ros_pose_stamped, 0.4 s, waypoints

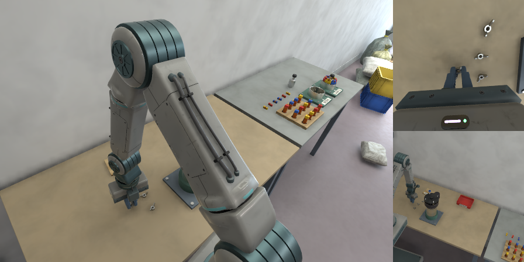R 462 -14 813, -1 0 -100, -27 -96 0, 12. Base. Camera 65 210 1529, 45 -61 -65, -75 -66 10
pose: {position: {x: 0.4619, y: -0.0144, z: 0.8131}, orientation: {x: -0.991, y: 0.137, z: 0.003, w: 0.001}}
gripper: {position: 0.0124}
base: {forward: 0.0000, left: 0.0000, turn_left: 0.000}

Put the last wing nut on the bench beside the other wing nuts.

pose: {position: {x: 0.4614, y: -0.0149, z: 0.7908}, orientation: {x: -0.991, y: 0.136, z: 0.001, w: 0.001}}
gripper: {position: 0.0014}
